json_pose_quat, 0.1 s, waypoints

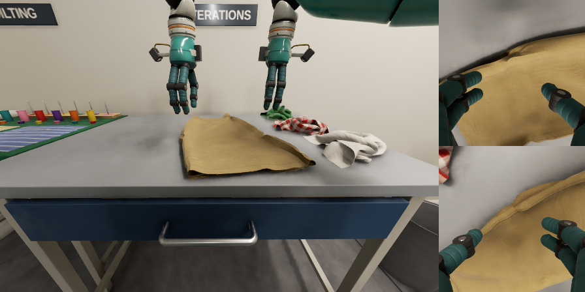R 621 -143 877, 1 5 -100, -99 17 0, 71, tips 0 -45 145, 12 43 146, -12 43 147. L 590 84 873, 0 0 -100, 99 -17 0, 71, tips 0 45 145, 12 -44 147, -12 -43 147. Base. Head 0 23. Camera 185 0 923, 92 0 -39, 0 -100 0
{"right": {"position": [0.621, -0.143, 0.877], "rotation": [0.018, -0.645, 0.764, 0.016], "gripper": 0.071, "thumb": [0.000, -0.045, 0.145], "index": [0.012, 0.043, 0.146], "middle": [-0.012, 0.043, 0.147]}, "left": {"position": [0.590, 0.084, 0.873], "rotation": [0.001, 0.765, 0.644, 0.002], "gripper": 0.071, "thumb": [0.000, 0.045, 0.145], "index": [0.012, -0.044, 0.147], "middle": [-0.012, -0.043, 0.147]}, "base": [0.000, 0.000, 0.000], "head": [0.000, 0.400]}

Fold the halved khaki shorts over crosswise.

{"right": {"position": [0.622, -0.133, 0.877], "rotation": [0.004, -0.704, 0.711, 0.000], "index": [0.012, 0.044, 0.146], "middle": [-0.012, 0.044, 0.147]}, "left": {"position": [0.618, 0.102, 0.870], "rotation": [-0.001, 0.709, 0.705, 0.005], "gripper": 0.072, "middle": [-0.012, -0.044, 0.147]}, "base": [0.000, 0.001, -0.001], "head": [-0.002, 0.400]}
